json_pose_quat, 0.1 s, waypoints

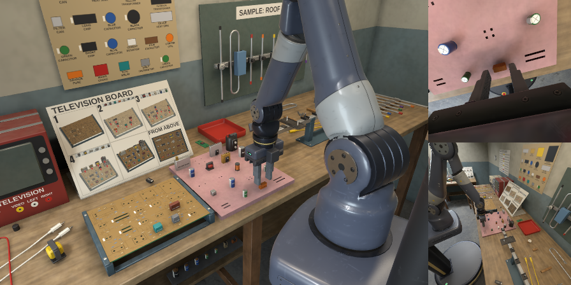R 341 -123 36, 0 0 -100, -28 -96 0, 36. Base. Camera -31 540 564, 57 -67 -47, -78 -63 -4
{"arm": {"position": [0.341, -0.123, 0.036], "rotation": [0.001, -0.990, 0.142, 0.000], "gripper": 0.036}, "base": [0.000, 0.000, 0.000]}

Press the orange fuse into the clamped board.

{"arm": {"position": [0.342, -0.124, 0.019], "rotation": [0.001, -0.990, 0.143, -0.002]}, "base": [0.000, 0.001, 0.000]}
